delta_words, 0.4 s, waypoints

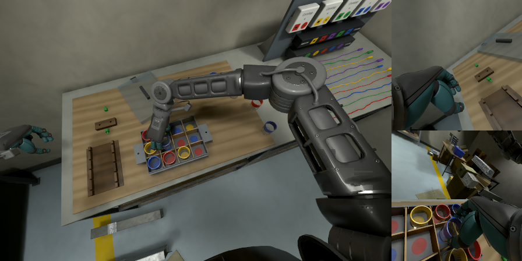R -133 581 212, -1 100 1, -44 0 -90, 44, tips 16 17 124, 24 76 125, 6 76 125, -10 43 56. L -525 494 164, 0 100 0, 33 0 -94, 27, tips 15 -26 124, 23 -68 125, 6 -68 125, -10 -40 66. Base. Camera 693, 0 91 40, 100 0 0

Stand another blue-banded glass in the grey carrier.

R down 35 away 1 tipaway 0 close 15t500508499i500496499m500496499r500500500 L up 1 open 1t500500500i500500500m500500500r500500500
